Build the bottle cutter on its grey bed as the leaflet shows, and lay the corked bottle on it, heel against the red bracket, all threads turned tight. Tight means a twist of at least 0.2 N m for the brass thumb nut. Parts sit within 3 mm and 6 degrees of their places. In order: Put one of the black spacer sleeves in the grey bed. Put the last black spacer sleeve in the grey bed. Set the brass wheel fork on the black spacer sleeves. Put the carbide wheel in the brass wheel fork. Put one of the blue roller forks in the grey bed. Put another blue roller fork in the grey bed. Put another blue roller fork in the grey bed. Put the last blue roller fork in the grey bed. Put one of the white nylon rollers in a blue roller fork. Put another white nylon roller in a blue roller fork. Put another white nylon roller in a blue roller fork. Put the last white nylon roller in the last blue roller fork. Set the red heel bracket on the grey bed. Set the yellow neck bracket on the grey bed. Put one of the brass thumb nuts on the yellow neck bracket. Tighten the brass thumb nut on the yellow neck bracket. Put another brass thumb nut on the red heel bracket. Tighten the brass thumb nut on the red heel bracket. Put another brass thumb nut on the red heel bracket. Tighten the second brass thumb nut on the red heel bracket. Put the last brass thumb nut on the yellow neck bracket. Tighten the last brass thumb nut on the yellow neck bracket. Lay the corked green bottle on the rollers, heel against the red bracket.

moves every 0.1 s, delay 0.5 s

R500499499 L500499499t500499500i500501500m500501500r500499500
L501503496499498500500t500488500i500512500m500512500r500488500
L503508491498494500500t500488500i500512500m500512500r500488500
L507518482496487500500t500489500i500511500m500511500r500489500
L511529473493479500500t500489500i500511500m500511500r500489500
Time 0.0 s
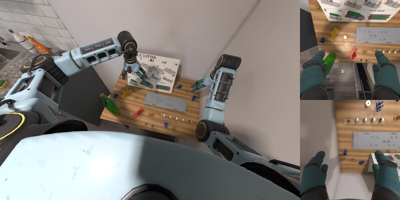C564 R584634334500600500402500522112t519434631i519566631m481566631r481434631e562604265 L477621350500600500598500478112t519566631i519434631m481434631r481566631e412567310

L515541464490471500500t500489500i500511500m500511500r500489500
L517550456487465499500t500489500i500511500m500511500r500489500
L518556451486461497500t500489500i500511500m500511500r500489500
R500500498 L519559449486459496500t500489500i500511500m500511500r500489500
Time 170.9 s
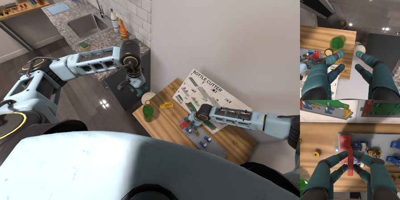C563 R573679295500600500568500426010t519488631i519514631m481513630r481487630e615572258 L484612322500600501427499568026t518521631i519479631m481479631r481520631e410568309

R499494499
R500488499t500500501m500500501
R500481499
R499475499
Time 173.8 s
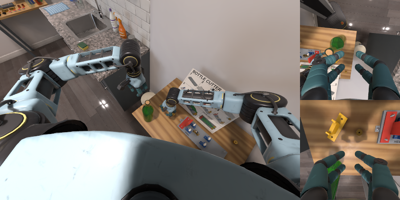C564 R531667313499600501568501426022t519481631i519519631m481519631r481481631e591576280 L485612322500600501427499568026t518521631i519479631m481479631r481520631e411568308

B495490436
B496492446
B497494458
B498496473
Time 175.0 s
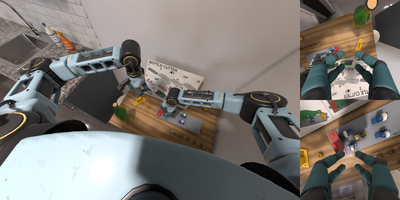C563 R531667314499600501568502426022t519481631i519519631m481519631r481481631e590576282 L485612322500600501427499568026t518521631i519479631m481479631r481520631e410568310

hold
hold
hold
hold
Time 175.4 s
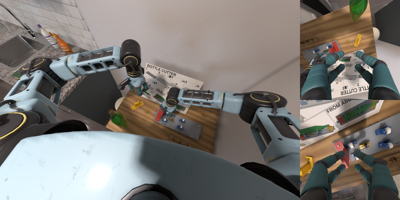C564 R530668312499600500568501426022t519481631i519519631m481519631r481481631e589576277 L484613321499600500427500568026t518521631i519479631m481479631r481520631e409568306

hold
hold
hold
hold
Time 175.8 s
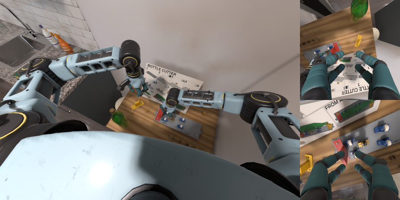C563 R531667314499600501568501426022t519481631i519519631m481519631r481481631e591576282 L485612322500600501427499568026t518521631i519479631m481479631r481520631e411568311

hold
hold
hold
L499507501500501500500t500499500i500501500m500501500
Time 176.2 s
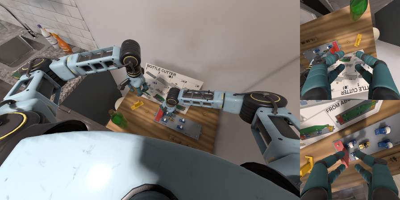C564 R530667313499600501568501426022t519481631i519519631m481519631r481481631e590576279 L484612322500600501427499568026t518521631i519479631m481479631r481520631e410568308

L497516502500502500500
L494531506500504500500
L491545510500506500500
L489561515501508500500
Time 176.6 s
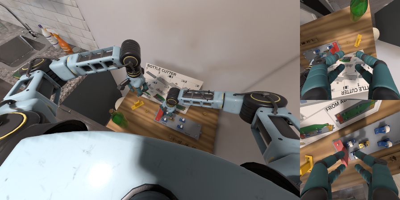C563 R531667313499600501568501426022t519481631i519519631m481519631r481481631e590576281 L485612322500600501427499568026t518521631i519479631m481479631r481520631e410568309

L487572518501510500500
L485579519501511500500
L484582519501511500500
L484582519501511500500
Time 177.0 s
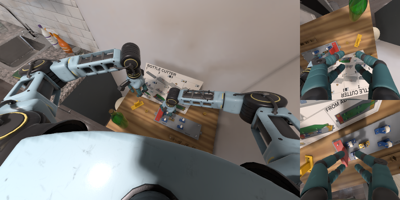C563 R531667313499600501568501426022t519481631i519519631m481519631r481481631e590576280 L484617323500600500428499570024t518520631i519480631m481480631r481520631e409569308

L485579518501510500500
L487570515501509500500
L489558512502507500500
L493541508502505500500
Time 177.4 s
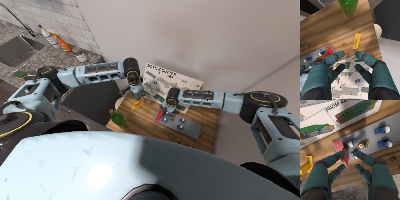C564 R531667313499600501568501426022t519481631i519519631m481519631r481481631e590576280 L480638329500600500436500577024t518520631i519480631m481480631r481520631e408575304

L496526504
L498514501
L499506500
hold
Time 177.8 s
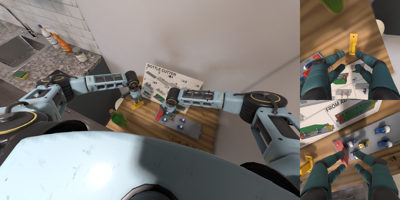C564 R531667313499600501568501426022t519481631i519519631m481519631r481481631e590576280 L476664335499600499445500583024t518520631i519480631m481480631r481520631e412582302

hold
hold
hold
hold
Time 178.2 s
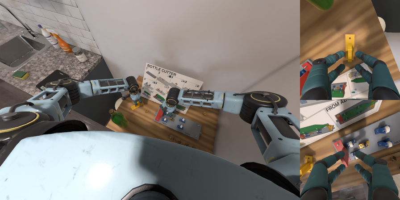C564 R531667313499600501568501426022t519481631i519519631m481519631r481481631e590576280 L474675337499600500448499586024t518520631i519480631m481480631r481520631e415586301

L500503498e502498503
L500507498500500499500e504500502
L500513498
L500518498
L500521498
L500522498500500500500
